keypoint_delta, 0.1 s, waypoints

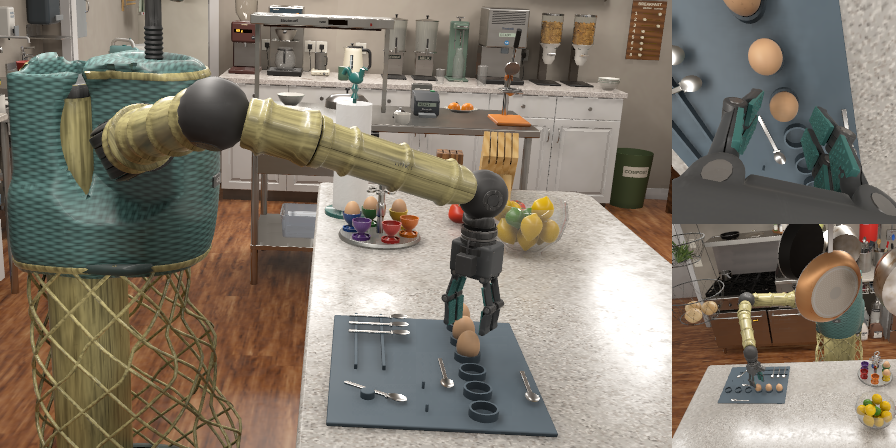R 268 575 1411, 0 100 0, 79 0 -61, 58. Base. Camera 665, 1 28 96, 100 -4 0

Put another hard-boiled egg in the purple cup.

R499530500501500500500499499 B500500500
